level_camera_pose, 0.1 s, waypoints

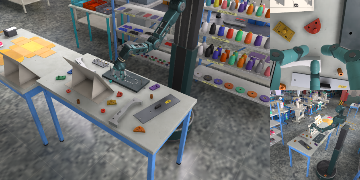R -124 1028 1448, 0 100 0, 93 0 36, 26, tips 0 -22 152, 18 11 152, -18 11 152. Base. Camera 1204, -1 62 78, 100 1 0
R469757612500600500593500536026t500500500i500500500m500500500 B500500500

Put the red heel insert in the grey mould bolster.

R469759612500600500593500536027i501500500m499500500
